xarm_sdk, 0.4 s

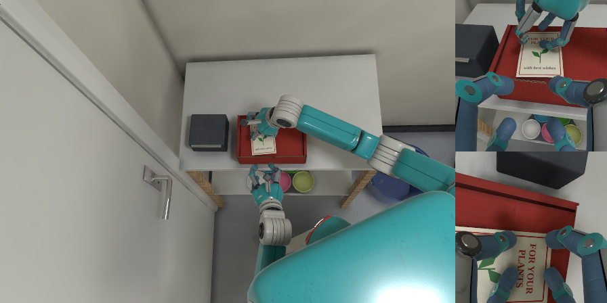R 536 14 105, 34 33 -88, 55 -83 -10, 39, tips 0 -27 123, 26 0 123, 0 26 123, -26 0 123. L 379 66 146, 83 -22 -51, 12 -82 56, 47, tips 0 31 124, 30 0 123, 0 -30 123, -30 0 123. Base. Camera 92 137 1228, 34 0 -94, -40 -90 -14
right.set_servo_cartesian([535.6, 14.2, 105.2, -173.8, -27.4, 30.5])
right.set_gripper_position(266)
right.move_thumb(0.0, -26.7, 122.8)
right.move_index(26.4, 0.0, 123.0)
right.move_middle(0.0, 26.2, 122.7)
right.move_ring(-26.5, 0.0, 122.7)
left.set_servo_cartesian([378.6, 65.7, 146.2, 132.6, -40.9, 44.0])
left.set_gripper_position(318)
left.move_thumb(0.0, 30.7, 123.5)
left.move_index(29.8, 0.0, 123.2)
left.move_middle(0.0, -29.9, 123.2)
left.move_ring(-30.0, 0.0, 123.3)
base.move(0.0, 0.0, 0.0)

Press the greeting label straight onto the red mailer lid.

right.set_servo_cartesian([533.6, 14.8, 101.5, -173.6, -27.1, 30.3])
right.set_gripper_position(264)
right.move_thumb(0.0, -26.3, 122.8)
right.move_index(26.3, 0.0, 122.9)
right.move_middle(0.0, 26.3, 122.7)
right.move_ring(-40.2, 0.0, 125.6)
left.set_servo_cartesian([377.6, 66.6, 146.3, 132.1, -40.9, 43.6])
left.set_gripper_position(337)
left.move_thumb(0.0, 31.7, 123.5)
left.move_index(31.6, 0.0, 123.2)
left.move_middle(0.0, -31.7, 123.2)
left.move_ring(-31.8, 0.0, 123.3)
base.move(-0.1, 0.0, 0.0)
